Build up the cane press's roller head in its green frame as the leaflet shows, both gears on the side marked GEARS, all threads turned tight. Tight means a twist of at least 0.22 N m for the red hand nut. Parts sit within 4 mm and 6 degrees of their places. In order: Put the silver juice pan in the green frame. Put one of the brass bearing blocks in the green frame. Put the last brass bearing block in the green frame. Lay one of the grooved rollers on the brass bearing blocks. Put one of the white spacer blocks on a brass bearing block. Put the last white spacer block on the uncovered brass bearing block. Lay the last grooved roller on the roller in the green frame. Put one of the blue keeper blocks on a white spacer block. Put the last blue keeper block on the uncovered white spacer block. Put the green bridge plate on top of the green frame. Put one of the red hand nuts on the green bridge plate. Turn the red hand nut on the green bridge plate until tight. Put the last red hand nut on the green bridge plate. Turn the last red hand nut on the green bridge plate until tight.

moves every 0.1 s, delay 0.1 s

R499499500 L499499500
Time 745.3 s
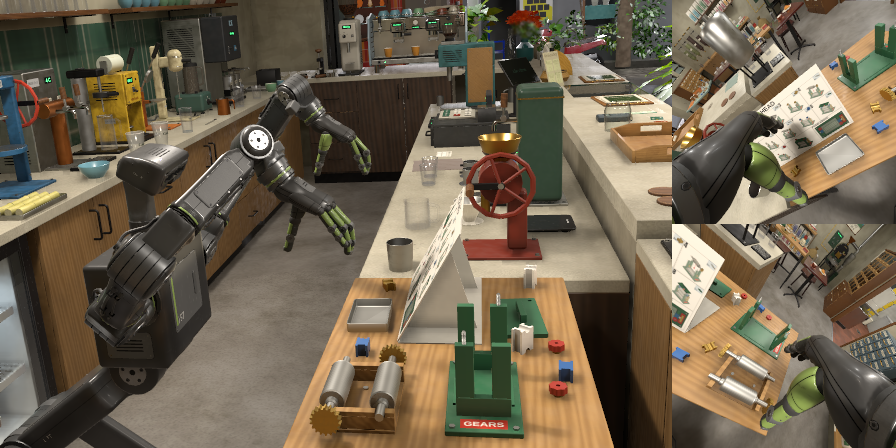C516 R487612585500600500599500483096t515488623i521606624m504606625r487607622l472604602e415601542 L498600697500600500402501518096t515512623i521394624m504394625r487393622l472396602e440596754

R499498500 L499498500
R499494500e500495500 L499494500e500495500
R499488500e500489500 L499488500e500489500
R499483500e500484499 L499483500e500484501
R499480500e500480500 L499480500e500480500
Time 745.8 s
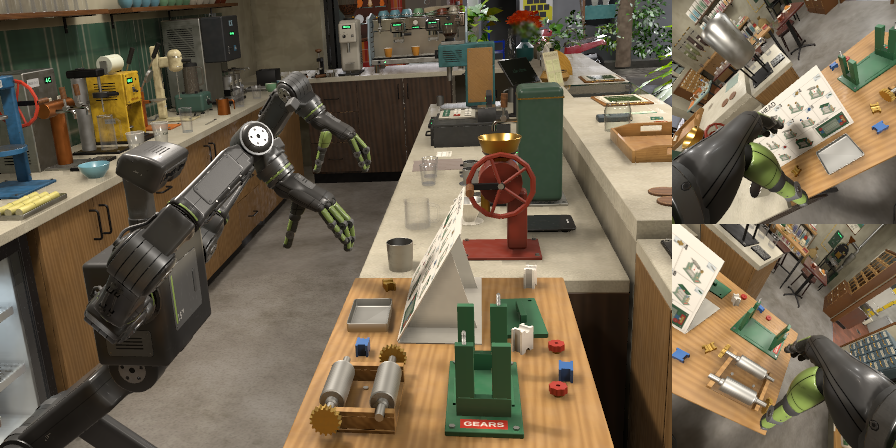C516 R487608585499600500599501483096t515488623i521606624m504606625r487607622l472604602e416597542 L497597697500600500402500518096t515512623i521394624m504394625r487393622l472396602e440592754

R499476499e500478501 L499476500e500478499
R499473500e500477502 L499473500e500477497
R499475500e500478502 L499475500e500478498
R499478500e500480500 L499478500e500480499
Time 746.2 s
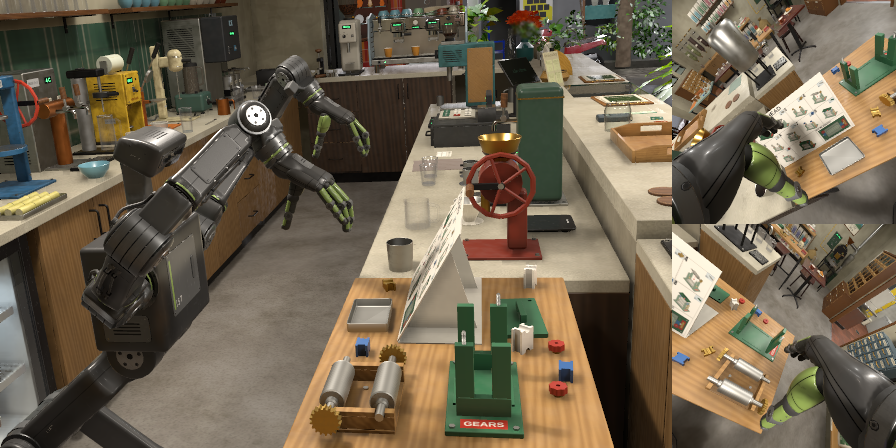C516 R487599585499600500599501483096t515488623i521606624m504606625r487607622l472604602e416589542 L498588697500600499402500518096t515512623i521394624m504394625r487393622l472396602e440584753

R499480500e500481499 L499480500e500481501
R499480500e500480499 L499480499e500480501
R499479500e500479500 L499478500e500479500
R498479500e500480500 L499479500e500480500
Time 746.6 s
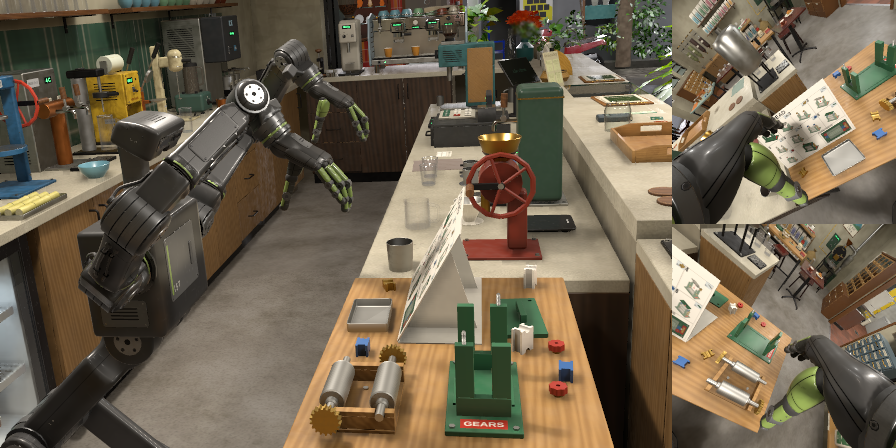C516 R487590585499600500599501483096t515488623i521606624m504606625r487607622l472604602e416581542 L498579697500600499402500518096t515512623i521394624m504394625r487393622l472396602e440575753

R498480500e500481500 L498480500e500481501
R499479500e500480500 L498479500e500480500
R499479500e500480500 L498479500e500480501
R498478500e500479500 L499479500e500480500
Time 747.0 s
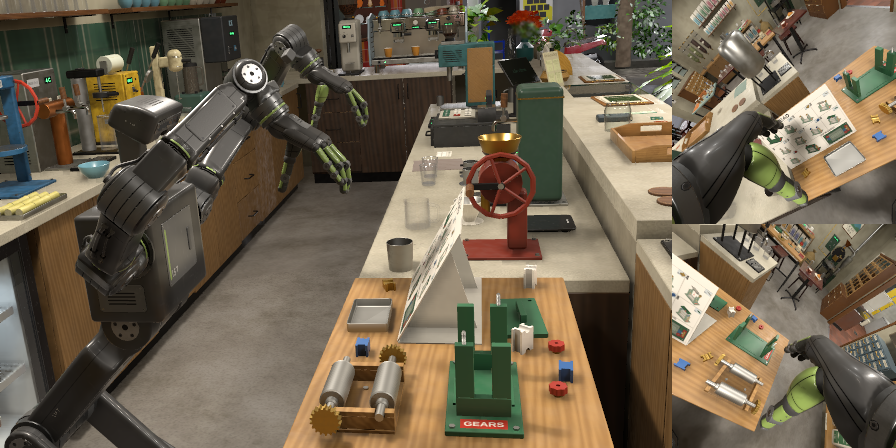C516 R487582585499600500599501483096t515488623i521606624m504606625r487607622l472604602e416572542 L498570697500600500402500518096t515512623i521394624m504394625r487393622l472396602e440567753

R498478500e500480500 L499478500e500480500
R498478500e500480500 L498478500e500479500
R499479500e500480500 L498479500e500479500
R499479500e500479500 L499479500e500480500
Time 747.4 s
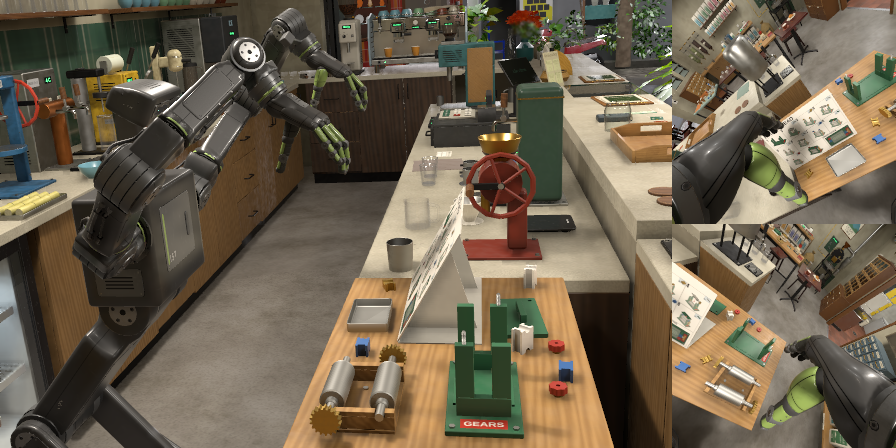C516 R487573585499600500599501483096t515488623i521606624m504606625r487607622l472604602e416563542 L498561697500600500402500518096t515512623i521394624m504394625r487393622l472396602e440558753

R499479500e500480500 L499479500e500480500
R499479500e500480500 L498479500e500480500
R498480500e500480500 L498479500e500480500
R498481500e500481499 L498480500e501481501
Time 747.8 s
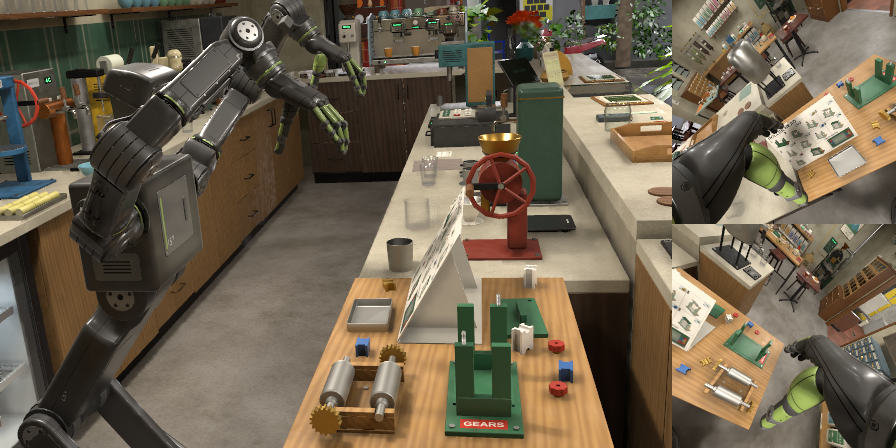C516 R487564585499600500599501483096t515488623i521606624m504606625r487607622l472604602e416554542 L498553697500600500402500518096t515512623i521394624m504394625r487393622l472396602e440549753

R498484500e500482498 L499484500e501482503
R499489500e500487498 L499489500e500487503
R499495500
hold
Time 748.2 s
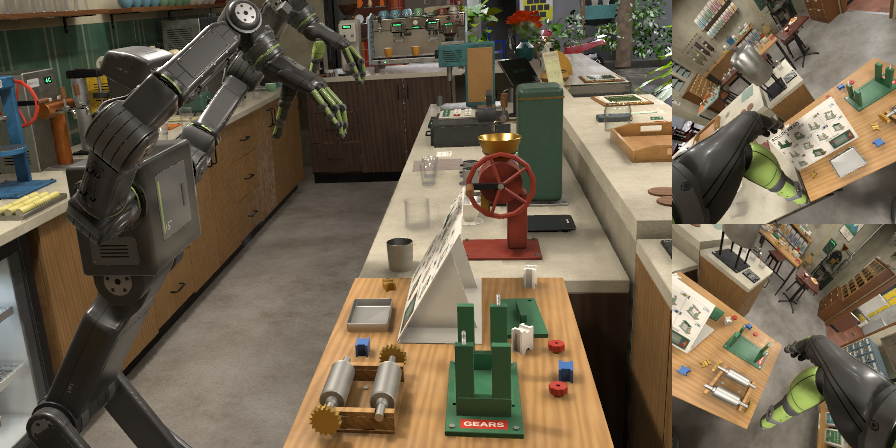C516 R487558585500600500599500483096t515488623i521606624m504606625r487607622l472604602e415547542 L498546697500600500402501518096t515512623i521394624m504394625r487393622l472396602e440541754

hold
hold
hold
hold
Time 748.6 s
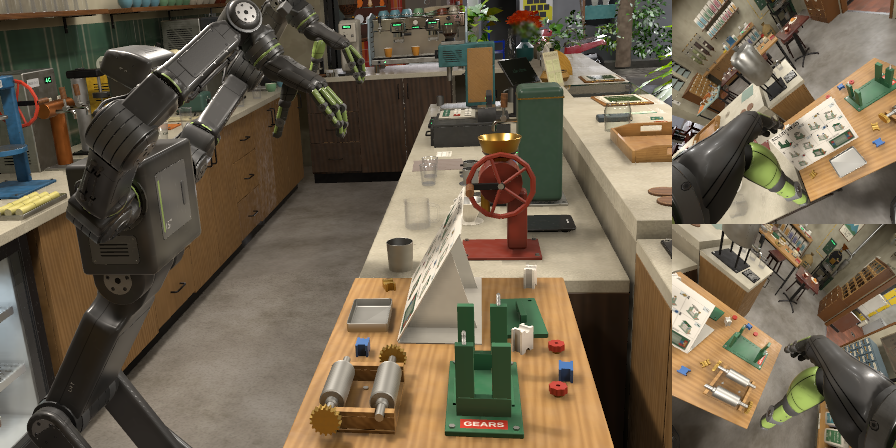C516 R487557585499600500599501483096t515488623i521606624m504606625r487607622l472604602e415547542 L498546697500600500402500518096t515512623i521394624m504394625r487393622l472396602e440541754

B503503500
B508511500
B515520500
L503501505 B521529500
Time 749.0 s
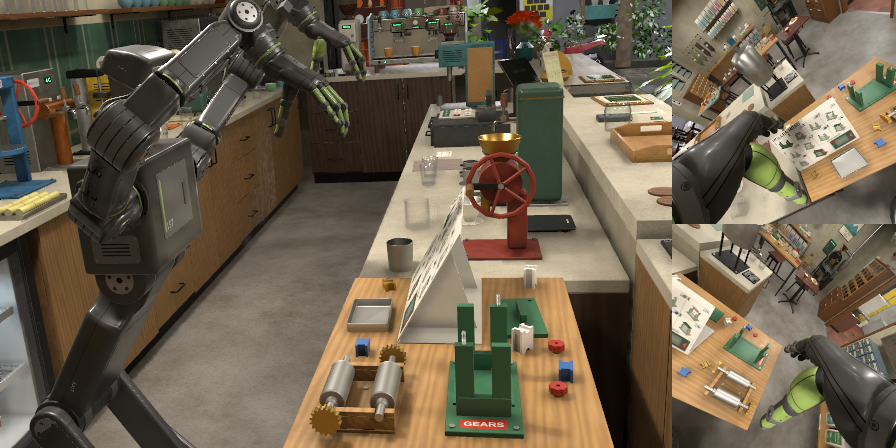C516 R488557586500600500599500483096t515488623i521606624m504606625r487607622l472604602e417547543 L499545697501600500402501518096t515512623i521394624m504394625r487393622l472396602e441541756

B527537501
B532544501
B536549501
R500499499 B538551500
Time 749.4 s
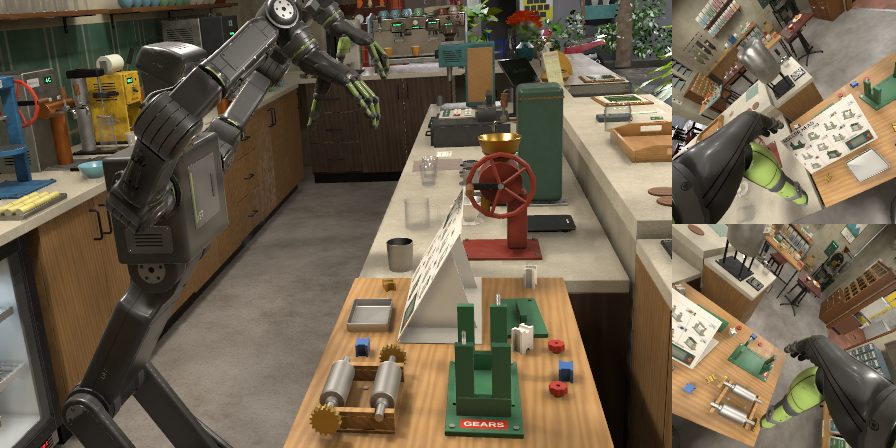C516 R504557602500600500599500483096t515488623i521606624m504606625r487607622l472604602e431546557 L515546714500600499402501518096t515512623i521394624m504394625r487393622l472396602e455542769

B539553500
B539553501
B538552501
B536549501
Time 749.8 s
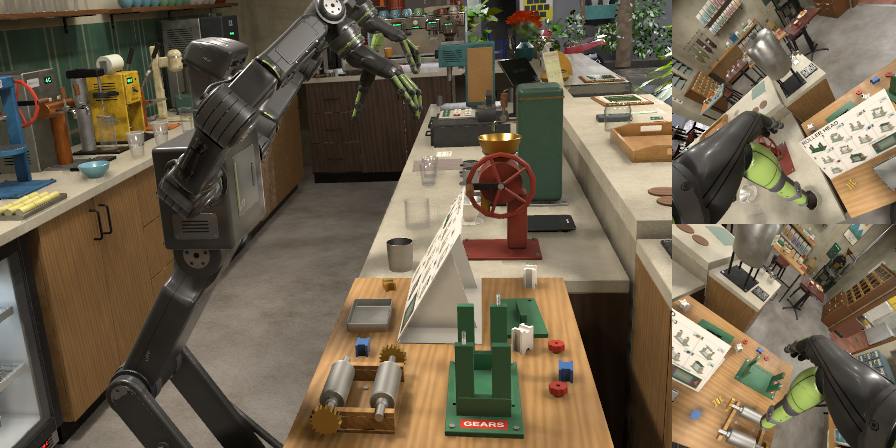C516 R526558621499600500599501483096t515488623i521606624m504606625r487607622l472604602e451547576 L536546733500600500402500518096t515512623i521394624m504394625r487393622l472396602e475541788

B532545500
B528538500
B523531500
B517523501
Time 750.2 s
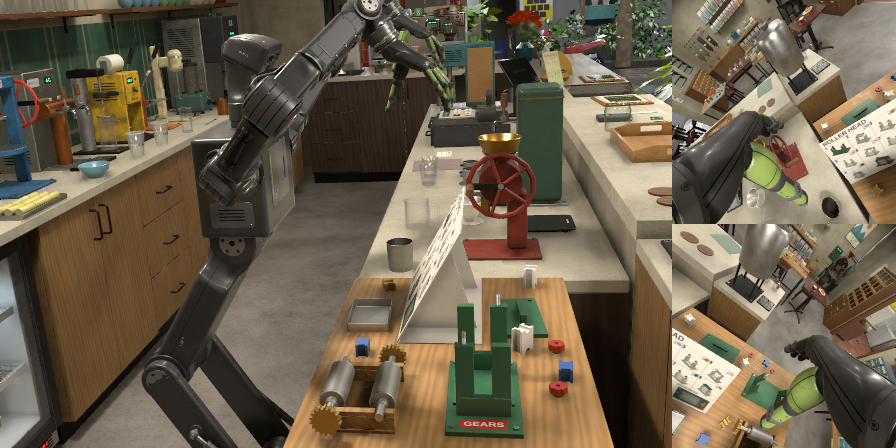C516 R542557639499600500599501483096t515488623i521606624m504606625r487607622l472604602e469547592 L553546751500600499402500517096t515512623i521394624m504394625r487393622l472396602e492541805

B510514500
hold
hold
hold
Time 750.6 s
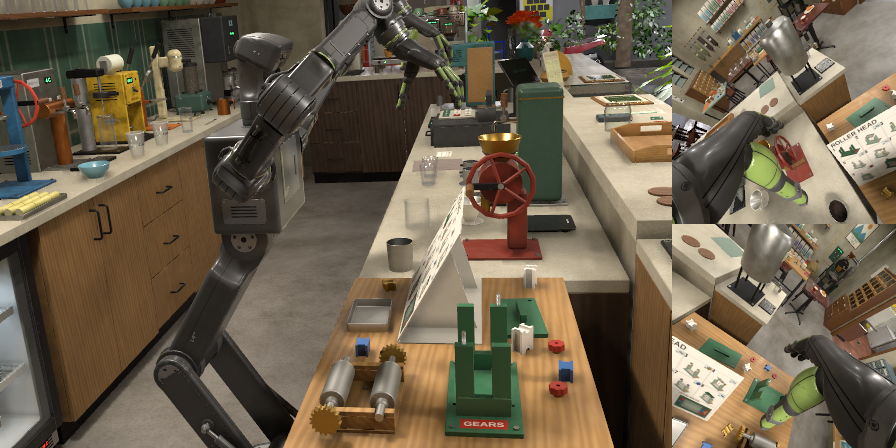C516 R546557642499600500599501483096t515488623i521606624m504606625r487607622l472604602e474547598 L557546754500600499402500517096t515512623i521394624m504394625r487393622l472396602e498541811

hold
hold
hold
hold
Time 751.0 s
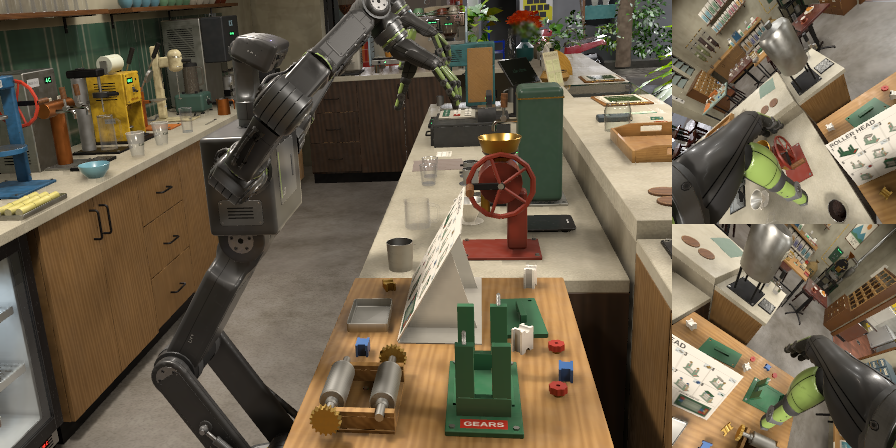C516 R546557641499600500599501483096t515488623i521606624m504606625r487607622l472604602e475547598 L556546753500600500402500517096t515512623i521394624m504394625r487393622l472396602e498541811

hold
hold
hold
R495507502500506500500t500506501i500494501m500493500r500493500l500495503
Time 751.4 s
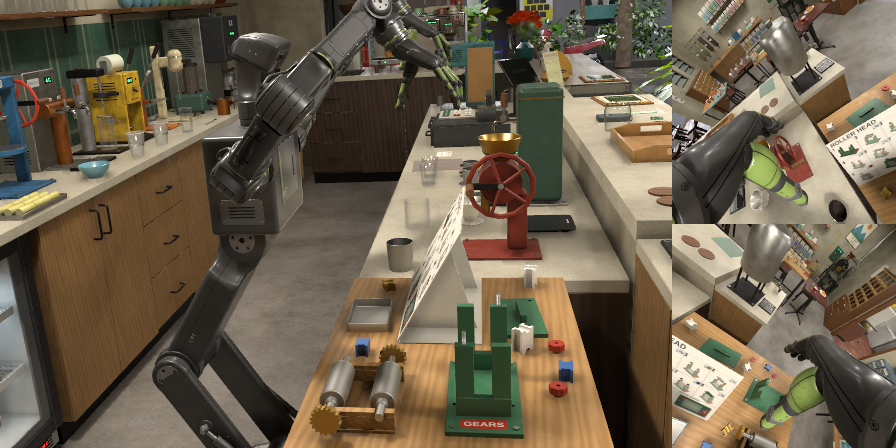C516 R546557642499600500599501483096t515488623i521606624m504606625r487607622l472604602e475547598 L556546754500600500402500517096t515512623i521394624m504394625r487393622l472396602e498541811

R493517506500512500500t500512501i500488501m500488500r500488500l500491505
R488528510500520500500t500512501i500486501m500488500r500488500l501491504
R484536513500527500500t500512500i500489500m500488500r500488500l501490504
R481540515500531500500t500512500i500489500m500488500r500488500l500492503e502489511
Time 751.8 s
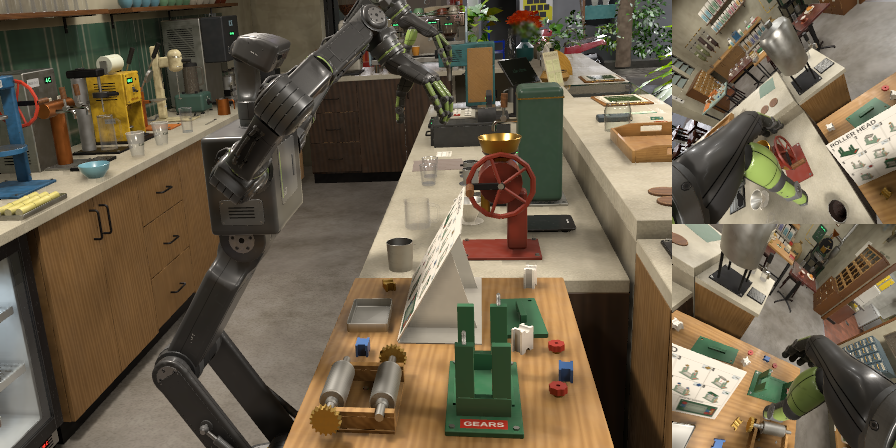C516 R542567645499600500592501462078t515500624i521592626m504594625r488594622l472595607e475547598 L557546754500600500402500517096t515512623i521394624m504394625r487393622l472396602e498541811

R481542516500532500500t500512500i500489500m500488500r500488500l500484502e499479519
R481543516500532500500t500512500i500489500m500488500r500488500l500486501e501475525
R481543516501532500500t500511500i500488500m500488500r500488500l500490499e505476530
R481542515501532500500t500510500i500488500m500488500r500488500l500492499e513482531
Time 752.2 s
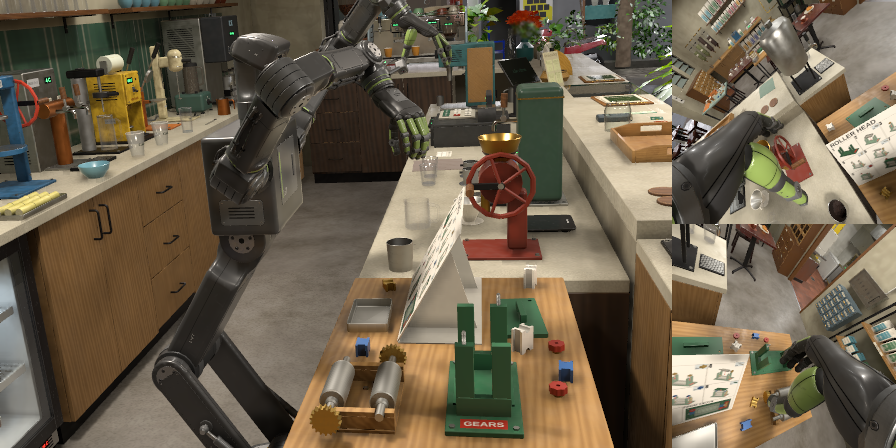C516 R535586652499600500565500424048t515515624i521578626m504579625r488579622l473578610e475539605 L556546754500600500402500517096t515512623i521394624m504394625r487393622l472396602e498541811

R482542514500532500500t500509500i500494500m500495500r500495500l500496500e521491531
R482543514500532500500t500503500i500496500m500496500r500496500l500496500e525498531
R482544514501532500500t500503500m500498500e527503531
R481542515501532499500t500505499i500495499m500497499
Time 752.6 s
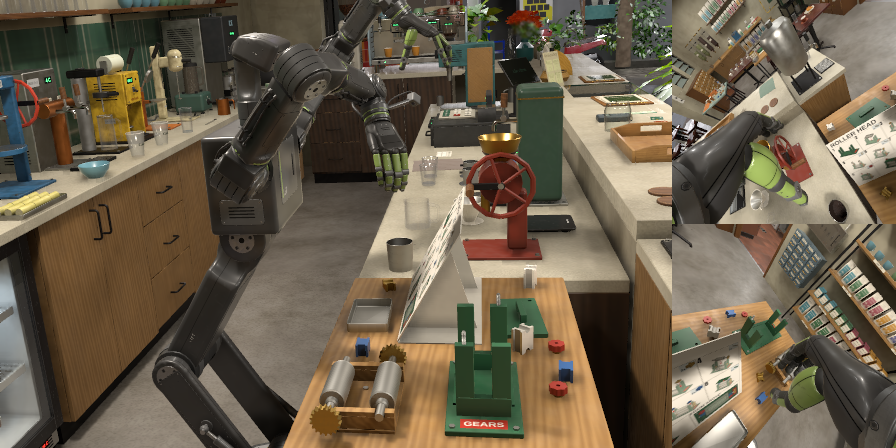C516 R527605658500600500523500403031t515523625i521569626m504570625r488570622l472572609e483534618 L557546754500600500402500517096t515512623i521394624m504394625r487393622l472396602e498541811

R481542515500533500500t500501500i500499500m500499500
R481543514500532500500t500501500i500501500
R481543514501532500500t500499500
R481543514501532499500e528531509
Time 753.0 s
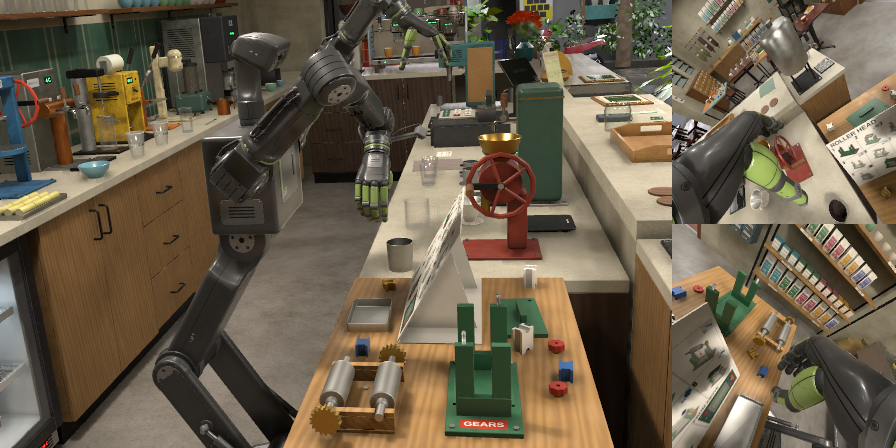C516 R519624665500600500475500403027t515526624i521568625m504568625r488569622l472571609e496539630 L557546754500600499402500517096t515512623i521394624m504394625r487393622l472396602e498541811

R482543513501532500500e529540502
R481544513501532500500e528547496
R481543513501532500500e525553490
R481543514501532500500e519551489
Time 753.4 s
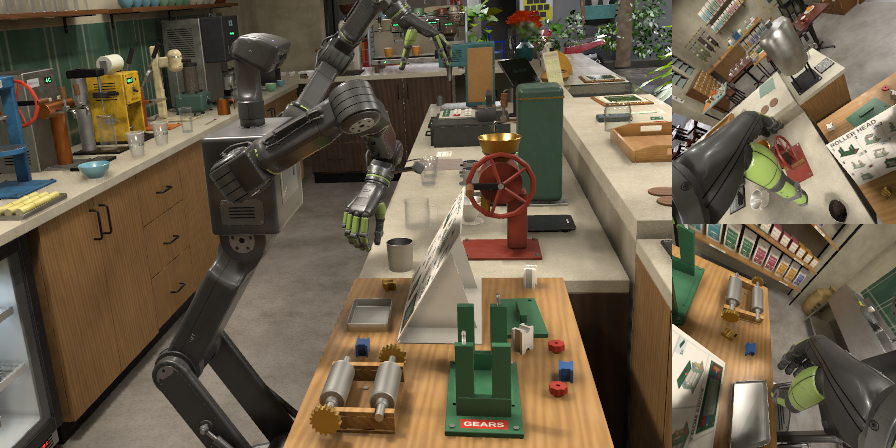C516 R512643672500600500433500426028t515525624i521568626m504568625r488569622l472571609e507554632 L557546754500600500402500518096t515512623i521394624m504394625r487393622l472396602e498541811

R481543514500532500500e513541494
R481543514500532500500
R481543514500532499500
R482543513501531499500
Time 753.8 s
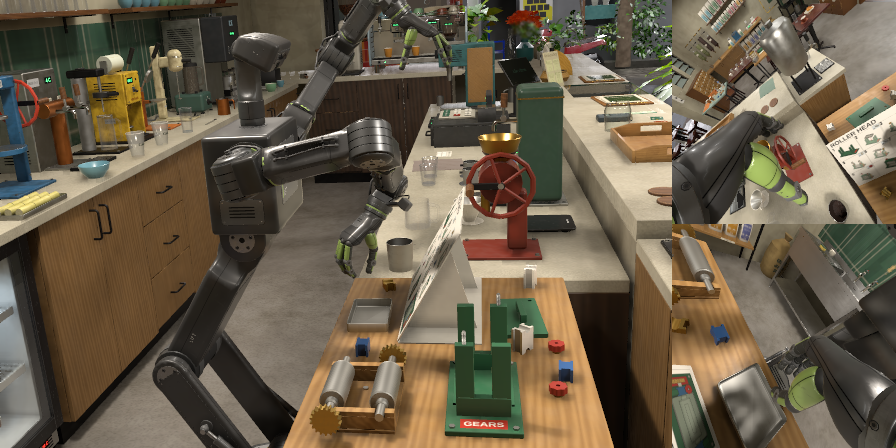C516 R504662679500600500406500465028t515525624i521568626m504568625r488569622l472571609e514573629 L557546754500600499402500517096t515512623i521394624m504394625r487393622l472396602e498541811

R483541512501529500500
R487534508501521500500 L499499498
R493524504501511500500
R497512501501505500500
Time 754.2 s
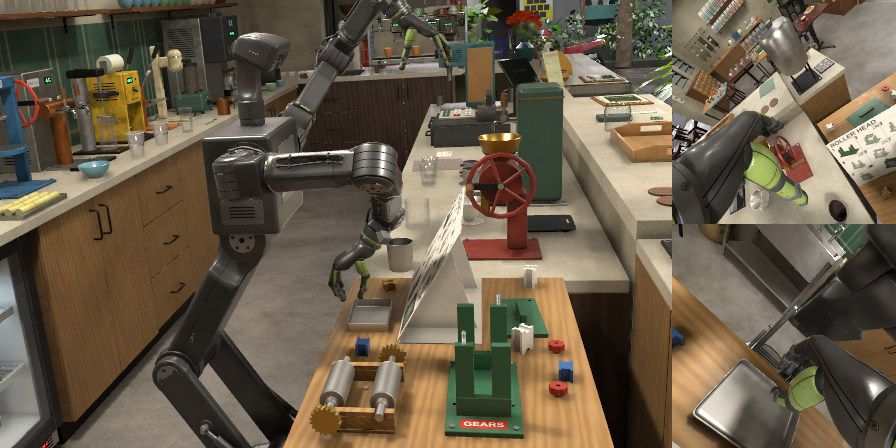C516 R498678683500600500400500501028t515525624i521568626m504568625r488569622l472571609e515586628 L557546754500600499402500517096t515512623i521394624m504394625r487393622l472396602e498541811

R498503500
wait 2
R499499499
hold
R499499499
hold
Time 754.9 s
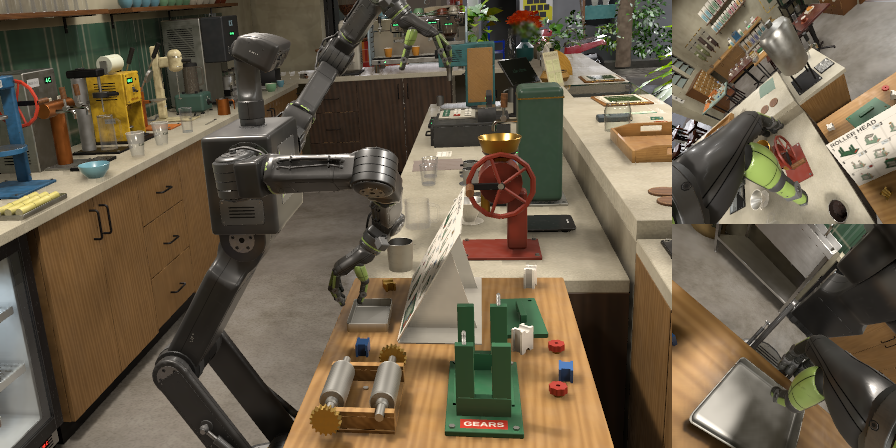C516 R498680684500600500400500504028t515525624i521568626m504568625r488569622l472571609e515588627 L557546754500600499402500517096t515512623i521394624m504394625r487393622l472396602e498541811

hold
R497508501e501510502
R497517502e500521500
R498521502e500524501
R499519500500501499500e499522501
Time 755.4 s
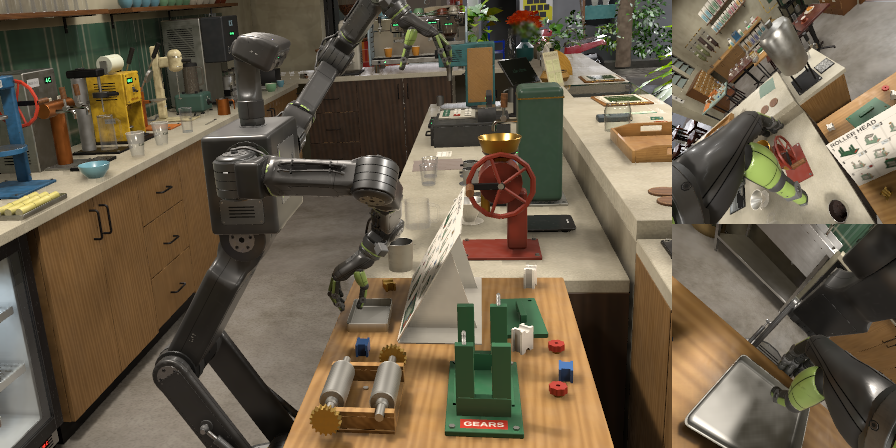C516 R497685684500600500400500504028t515525624i521568626m504568625r488569622l472571609e515592627 L557546754500600499402500517096t515512623i521394624m504394625r487393622l472396602e498541811

R498512499e499513500
Re499506499
hold
hold
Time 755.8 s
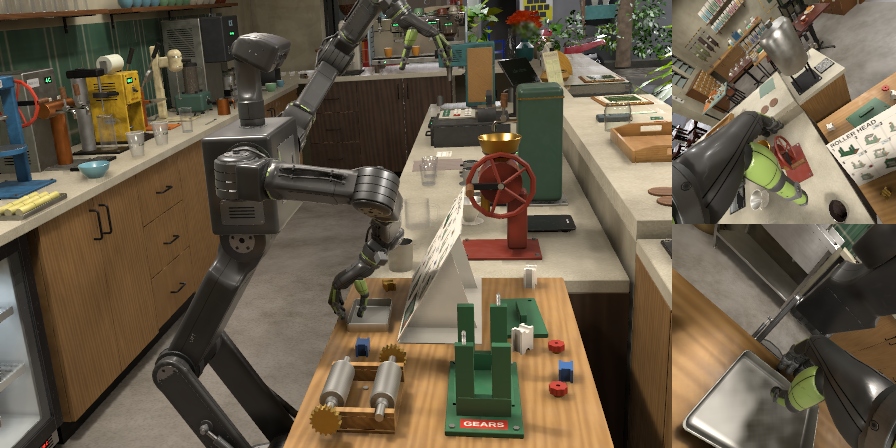C516 R497690684500600500400500504028t515525624i521568626m504568625r488569622l472571609e515598627 L557546754500600499402500517096t515512623i521394624m504394625r487393622l472396602e498541811

Rt500504500i500495500m500495500r500495500l500495500
hold
Rt500504500i500494500m500495500r500495500l500495500
Rt500504500i500494500m500495500r500495500l500495500
Ri500494500m500495500r500495500l500495500
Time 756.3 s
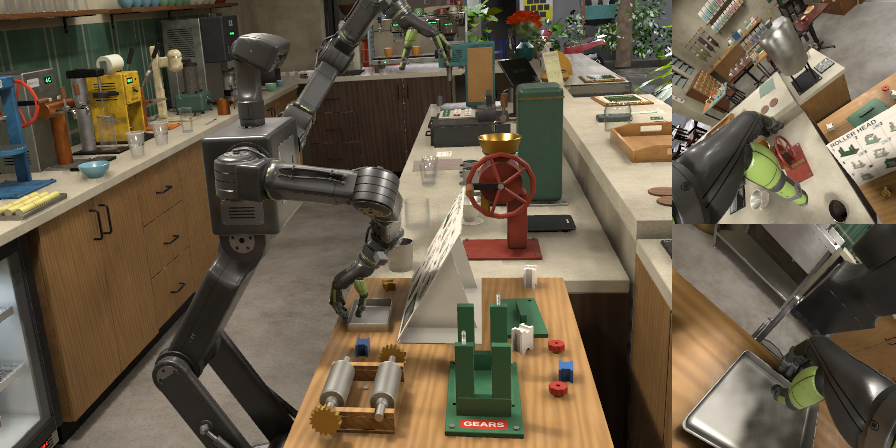C516 R497689685500600500400500504019t515529624i521563626m504564625r488564622l472566609e515598627 L557546754500600499402500517096t515512623i521394624m504394625r487393622l472396602e498541811

Rt500503500i500494500m500495500r500494500l500495500
Rt500504501i500494500m500494500r500494500l500495500
Rt500504500i500494500m500494500r500494500l500495500
Rt500505500i500494500m500494500r500494500l500495500
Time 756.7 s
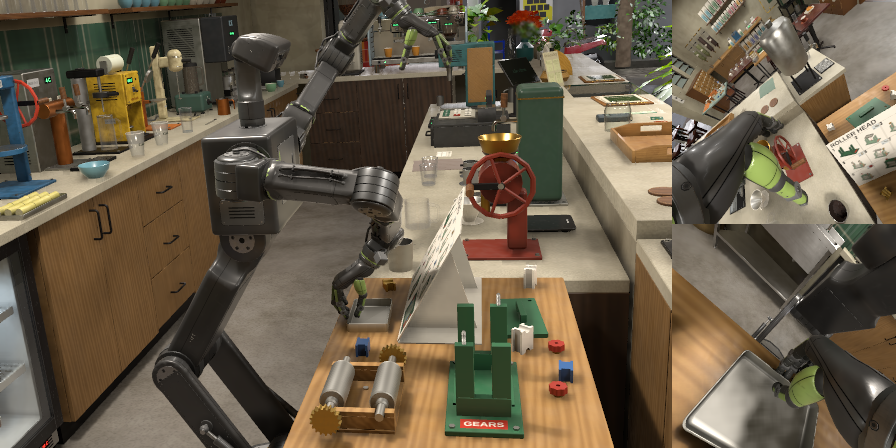C516 R497689685500600500400500504007t515534625i521556626m504556626r488556622l472559609e515598627 L557546754500600499402500517096t515512623i521394624m504394625r487393622l472396602e498541811

Rt500506499i500499499m500495499l501495500
R499497500t500505500
R499488500t500508497i499493497r500495500l500494500
R499475499t502524490i498483494m501494497
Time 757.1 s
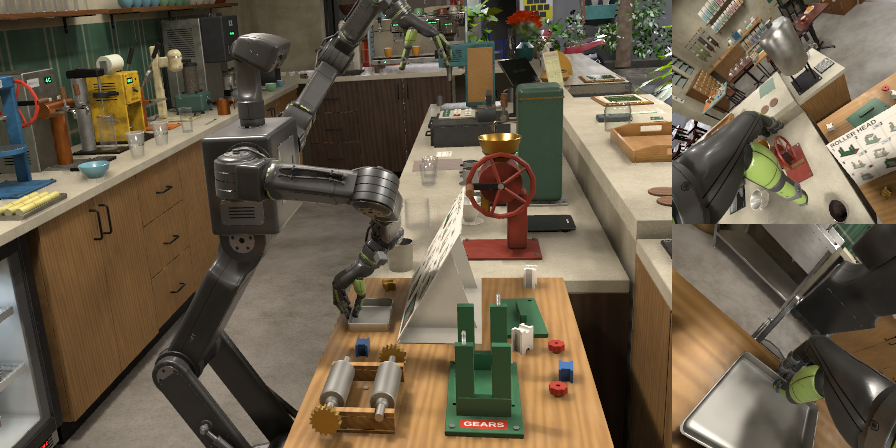C516 R497689685500600500400500504001t515537625i521554626m504552626r488551622l473554609e515598627 L557546754500600499402500517096t515512623i521394624m504394625r487393622l472396602e498541811

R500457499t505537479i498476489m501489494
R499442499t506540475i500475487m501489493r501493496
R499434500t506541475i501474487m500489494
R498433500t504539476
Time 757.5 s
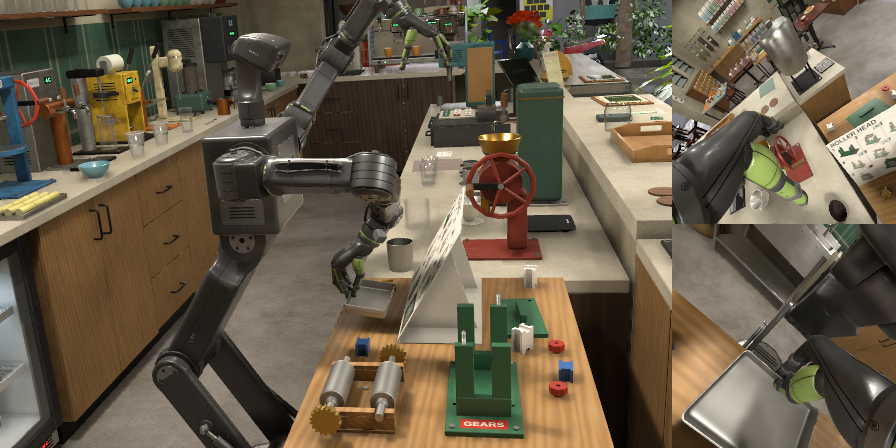C516 R497669684501600500400501504000t517539624i520552626m507550624r487546621l472549609e513583622 L557546754500600499402500517096t515512623i521394624m504394625r487393622l472396602e498541811

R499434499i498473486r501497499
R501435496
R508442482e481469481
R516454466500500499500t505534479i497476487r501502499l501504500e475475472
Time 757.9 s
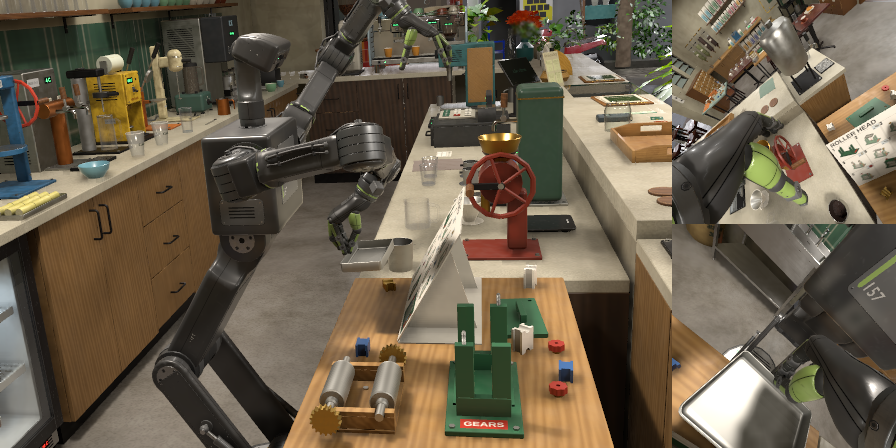C516 R498644684501600500400501504000t516545622i521551626m507547623r488544620l472549609e508571618 L557546754500600499402500517096t515512623i521394624m504394625r487393622l472396602e498541811

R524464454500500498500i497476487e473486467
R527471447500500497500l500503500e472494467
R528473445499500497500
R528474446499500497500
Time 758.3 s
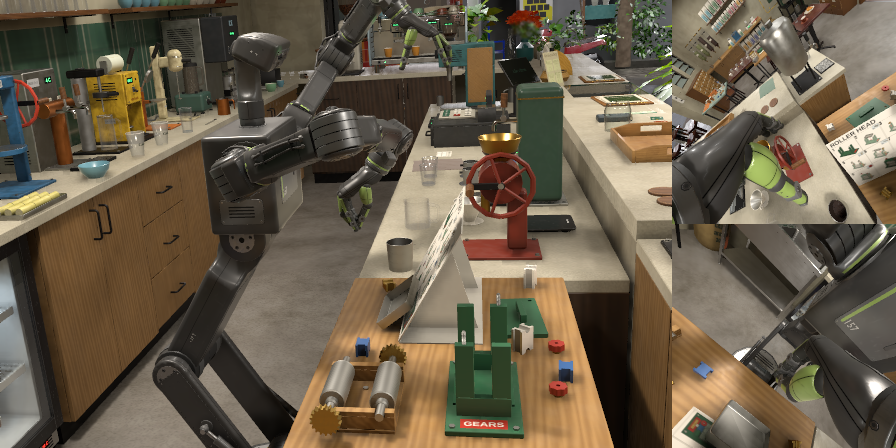C516 R507627666504600501400504504000t517546621i522552626m507547623r489546619l473553609e496564605 L557546754500600499402500517096t515512623i521394624m504394625r487393622l472396602e498541811

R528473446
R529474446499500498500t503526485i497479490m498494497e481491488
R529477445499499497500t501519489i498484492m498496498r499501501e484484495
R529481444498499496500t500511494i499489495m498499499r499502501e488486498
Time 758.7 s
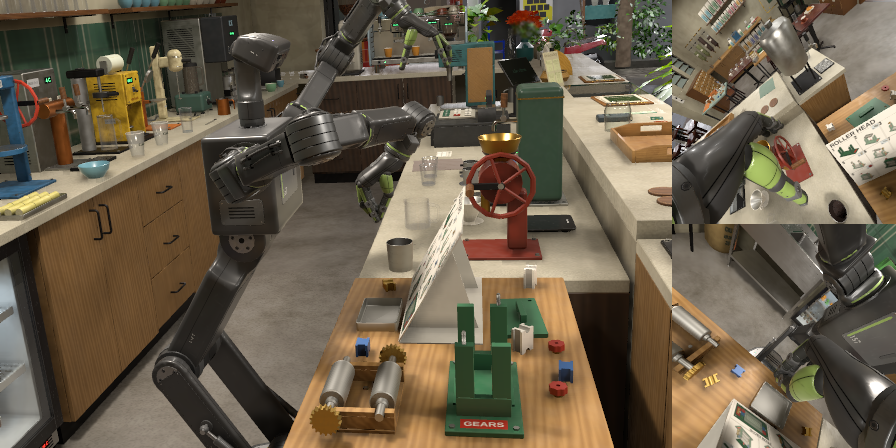C516 R519615643507600501400507504000t516546621i522552626m506547623r489546619l472553609e486562596 L557546754500600500402500517096t515512623i521394624m504394625r487393622l472396602e498541811

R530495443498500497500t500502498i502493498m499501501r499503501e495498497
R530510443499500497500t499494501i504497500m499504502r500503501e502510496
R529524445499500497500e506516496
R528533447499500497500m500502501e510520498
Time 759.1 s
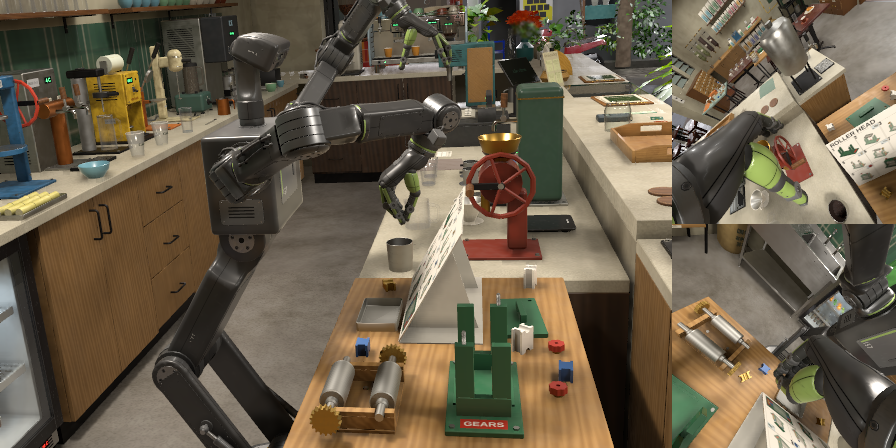C516 R531612619511599501401511504000t516543621i522552626m504548624r488549621l472553609e483560594 L556546754500600499402501517096t515512623i521394624m504394625r487393622l472396602e498541811

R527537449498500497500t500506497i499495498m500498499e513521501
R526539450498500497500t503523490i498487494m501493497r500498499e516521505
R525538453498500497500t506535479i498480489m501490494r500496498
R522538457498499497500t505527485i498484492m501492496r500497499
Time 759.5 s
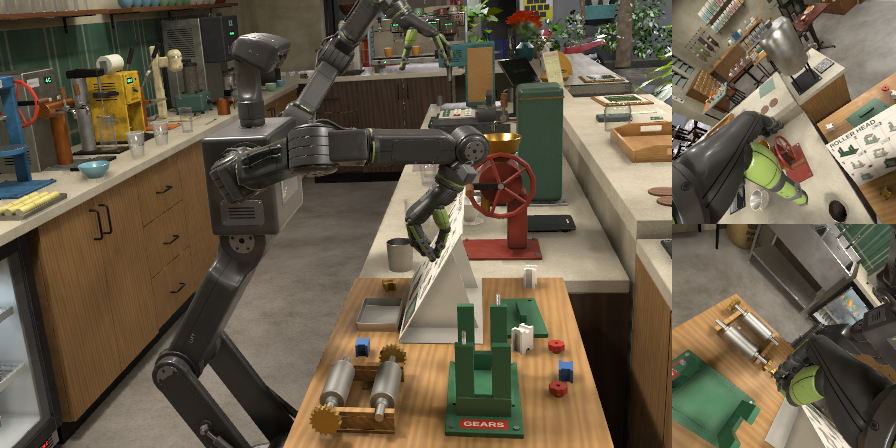C516 R543627597515599501401515504000t514543621i522549625m503549625r488549621l472553609e488569594 L557546753500600500402500517096t515512623i521394624m504394625r487393622l472396602e498541811

R514534471t504516491i499488494m502495497r500499500
R506527486t503507496i501492497m502498499r500502501
R502515496t501498500i501497500m501500500r500503501
Rt499491502i499502501m500501501r500503501
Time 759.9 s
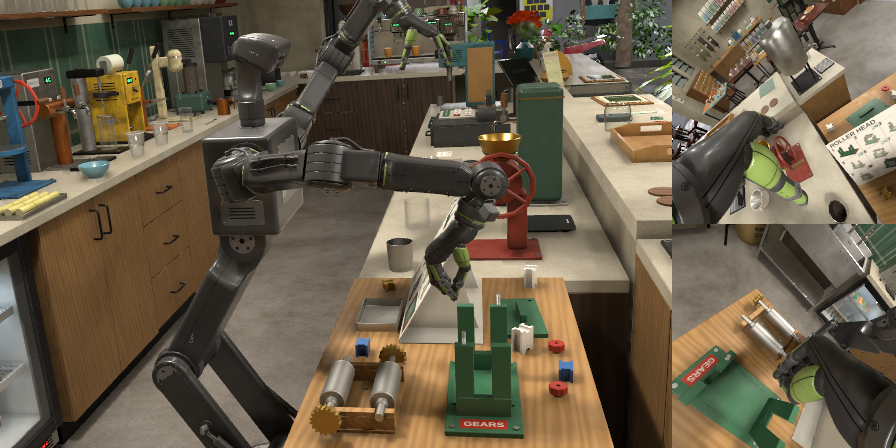C516 R549642584517599500401517503000t514547619i524550625m504549625r488548620l472553609e494578597 L557546753500600500402500517096t515512623i521394624m504394625r487393622l472396602e498541811

Ri499502501
Rm500501500
Rt500504498i499496499m501498499
Rt503522490i498486494m501494496r500498499
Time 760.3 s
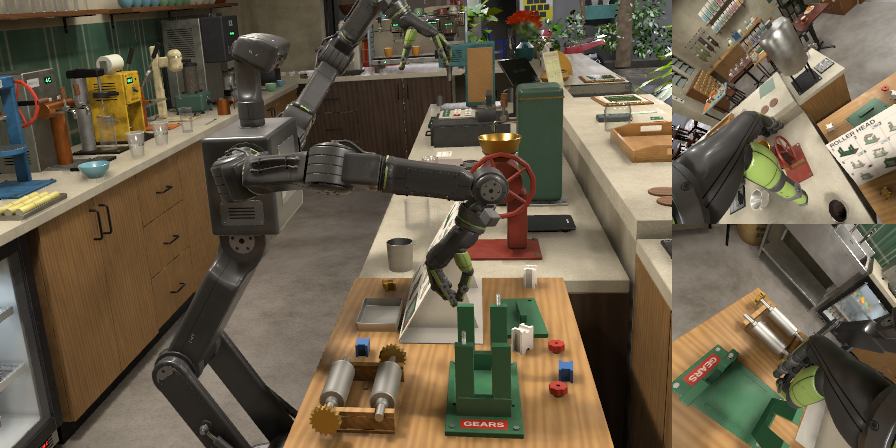C516 R550642584517598500402517503000t513539621i523552626m503550625r488550621l472553609e494578597 L556546754500600500402500517096t515512623i521394624m504394625r487393622l472396602e498541811

Rt506535480i497479488m501490494r500496498
Rt505530483i497483490
R498499501t504519489i497489494m502493496r500499500
Rt503509495i500493498m503495498r500501501
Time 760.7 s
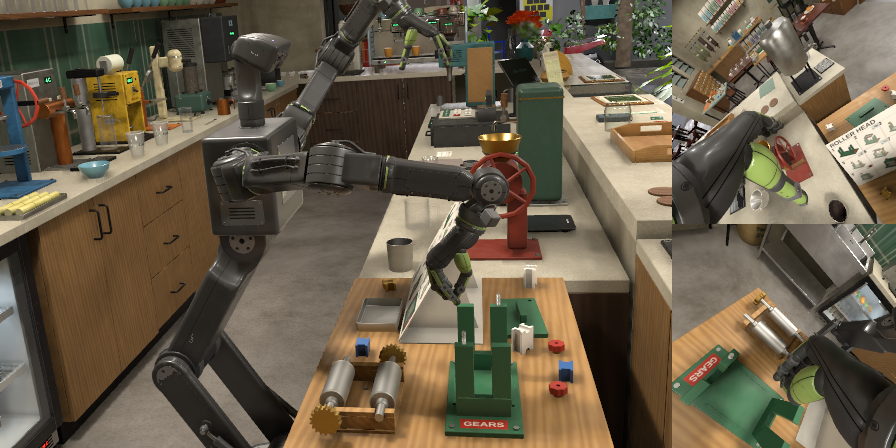C516 R550643584517598499402517503000t512550618i521547624m502549624r488547619l472553609e494578597 L557546753500600500402500517096t515512623i521394624m504394625r487393622l472396602e498541811

R499499501t502501499i503497500m502496499r500503501
Rt502494501i504502501m500496498r500503501
R496500506t500493501i502504501m500499499r500504501l500502500
R492503515t499486502i502511503m500507500r499510502l499507501
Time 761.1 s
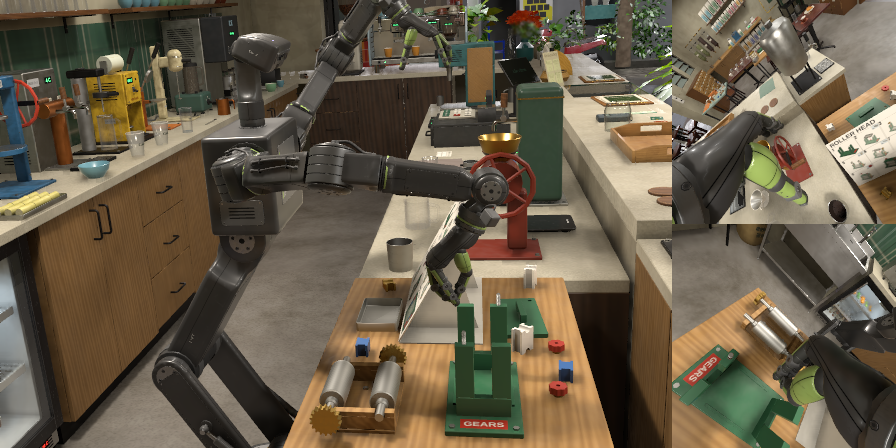C516 R550643584517598499402517503000t513546619i523548625m503551626r488549620l472553609e494578597 L557546753500600500402500517096t515512623i521394624m504394625r487393622l472396602e498541811

R486507528500501501500t499479503i502521504m500516502r500516501l500514500
R479510541500501502500t500481503i501521504m500513500r500512500
R475512551501500503500t501489502i499515500m500511500r500509500
R473514555501500503500t502496501i499508498r500506500l500506500
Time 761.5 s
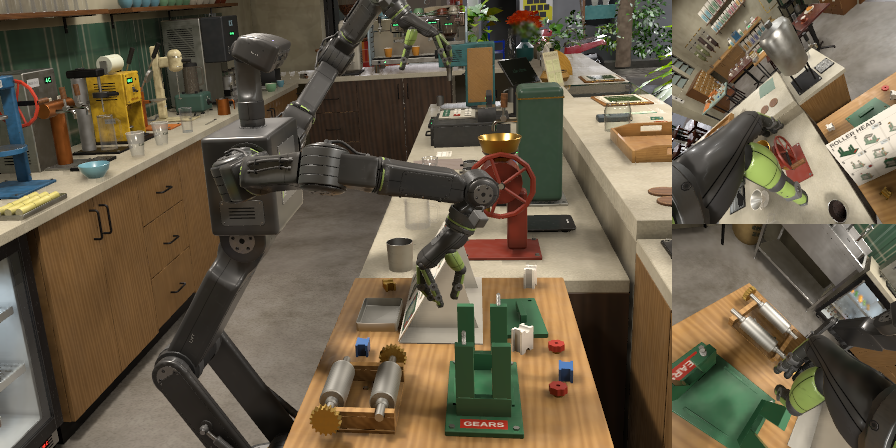C516 R544646596516599499401516504021t512527622i524562628m503563626r488563622l472565609e490577594 L557546753500600500402500517096t515512623i521394624m504394625r487393622l472396602e498541811

R472515556501501503500t502500501i498504498r500504500e501499501
R472515557501501503500i499501499
R472515557500501503500t501501501i499500499
R472516556500501503500t501501501
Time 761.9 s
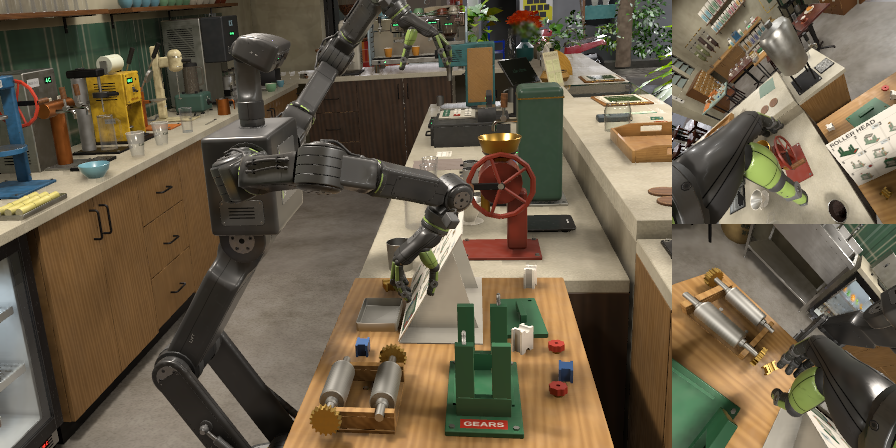C516 R533652620512599499401512504031t514523623i522570627m503568626r487569622l472570609e490577594 L557546754500600500402500517096t515512623i521394624m504394625r487393622l472396602e498541811

R473517556501501503500i499499499
R473518556501500503500
R473521555501500503500t501501501e523509523
R474523553501501503500
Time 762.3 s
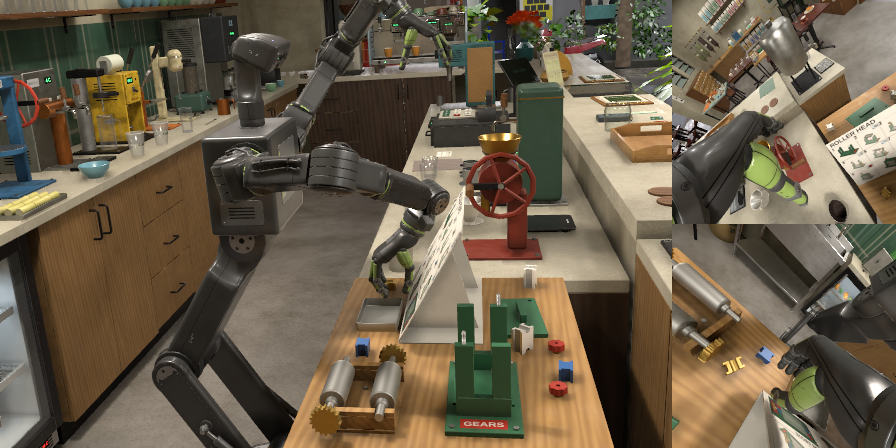C516 R522660644508600499400508505029t514524624i521569626m503568626r487569622l472570609e497580599 L557546754500600500402500517096t515512623i521394624m504394625r487393622l472396602e498541811

R474525553501501503500
R474525553
R475525551501500502500
R476525549501501503500
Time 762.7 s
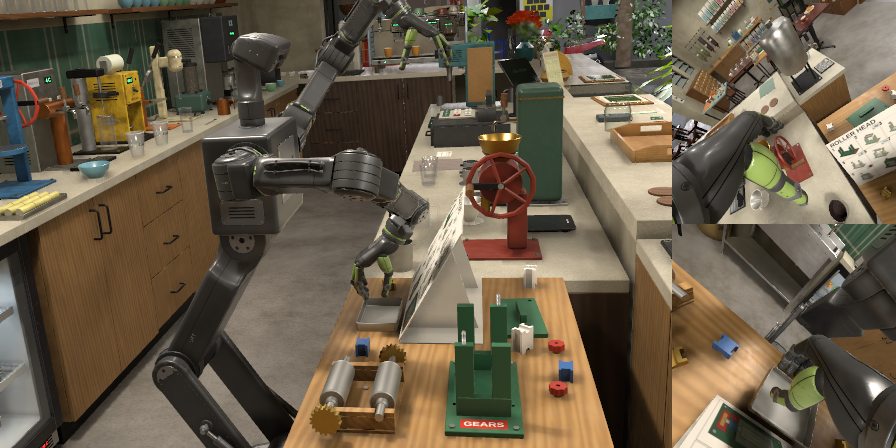C516 R511671667503600499400503506028t515525625i521569626m503568626r487569622l472570609e507586611 L557546754500600500402500517096t515512623i521394624m504394625r487393622l472396602e498541811

R480523540
R487519524501500501500
R493513510
R497506502
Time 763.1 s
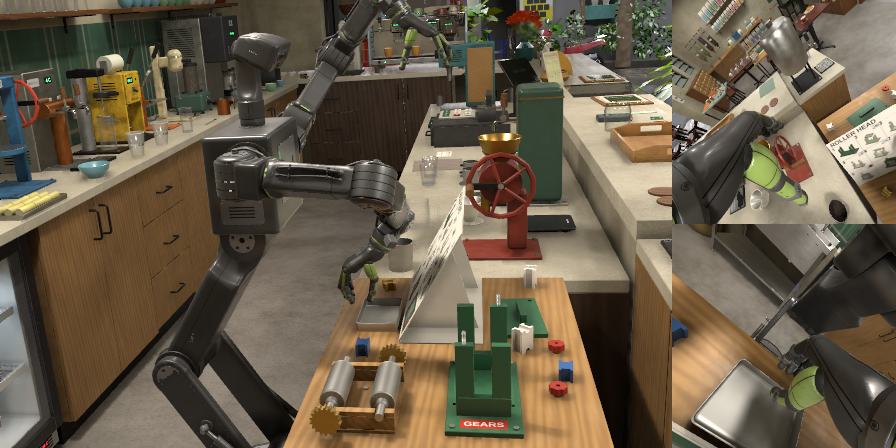C516 R504680685500600499400500507028t515525625i521569626m503568626r487569622l472570609e514595624 L557546754500600499402500517096t515512623i521394624m504394625r487393622l472396602e498541811

R499501499
hold
hold
hold
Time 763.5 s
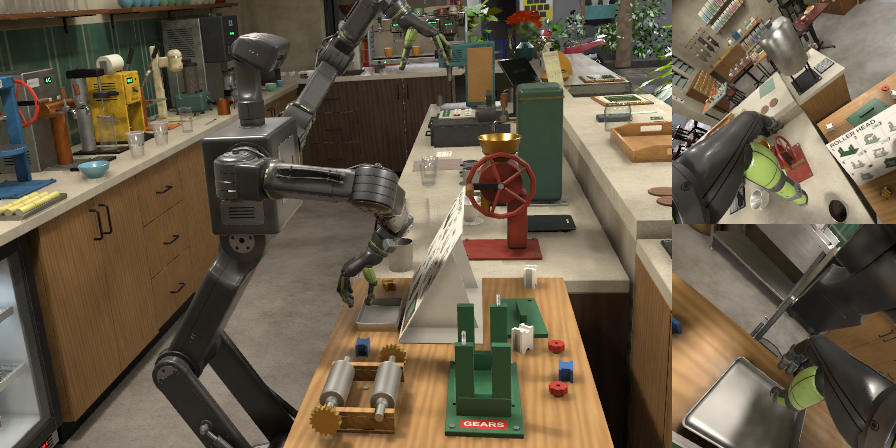C516 R503682685500600500400500507028t515525625i521569626m503568626r487569622l472570609e514596625 L557546754500600500402500518096t515512623i521394624m504394625r487393622l472396602e498541811

hold
R499499498
hold
hold
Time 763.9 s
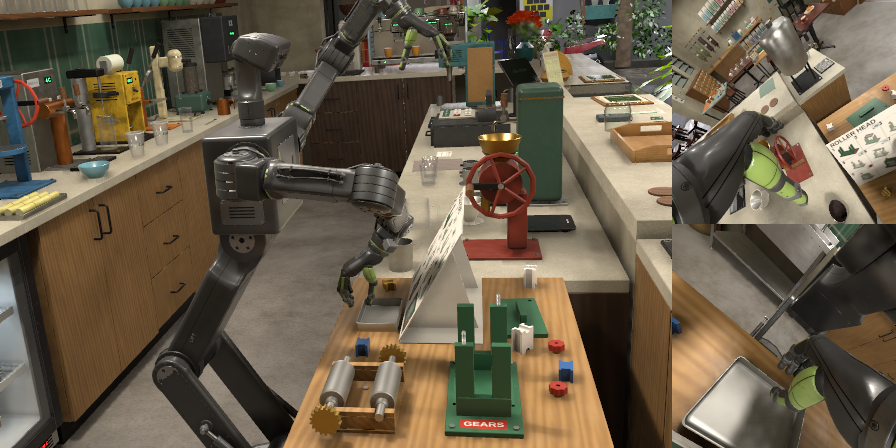C516 R503682685500600500400500507028t515525625i521569626m503568626r487569622l472570609e514596625 L557546754500600499402500517096t515512623i521394624m504394625r487393622l472396602e498541811

hold
hold
R500506500
R501513500
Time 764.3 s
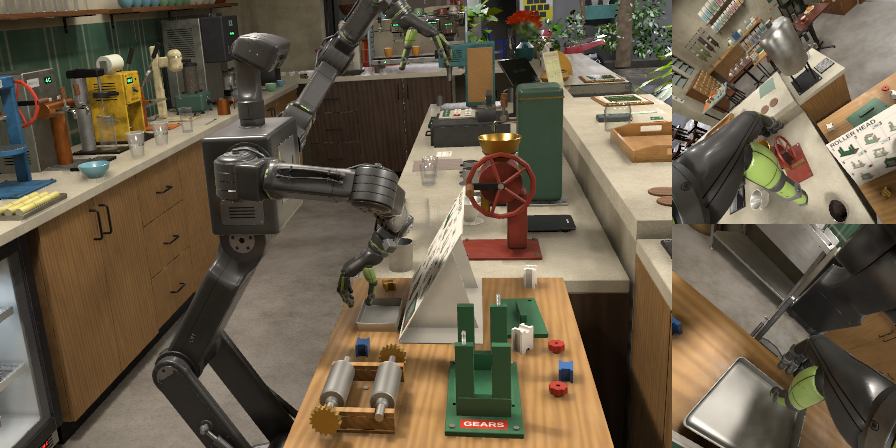C516 R503682685500600500400500507028t515525625i521569626m503568626r487569622l472570609e514596625 L557546754500600499402500517096t515512623i521394624m504394625r487393622l472396602e498541811

R500516500
R499515500
R499509500
hold
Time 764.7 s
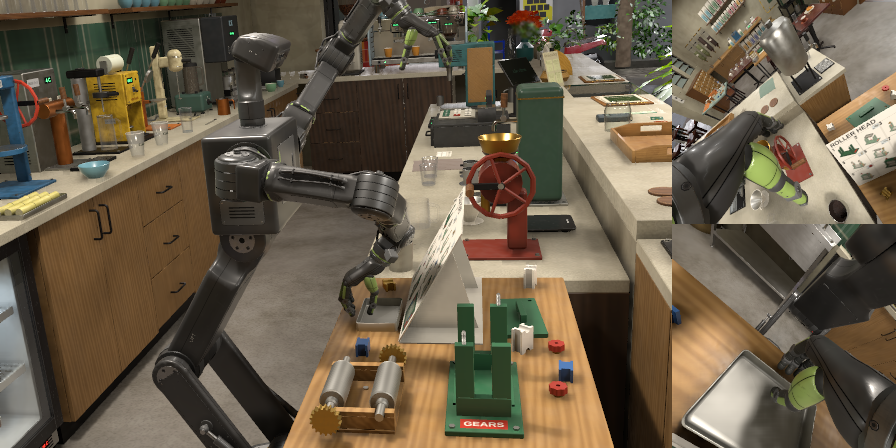C516 R504689686500600500400500507028t515525625i521569626m503568626r487569622l472570609e515601627 L557546754500600499402500517096t515512623i521394624m504394625r487393622l472396602e498541811

hold
Rt500506500i500494500m501494500r500495500l501495500
R499499499
Rt500506500i500494500m500494500r500495500l500495500
Rt500506500i500494500m500494500r500495500l500495500
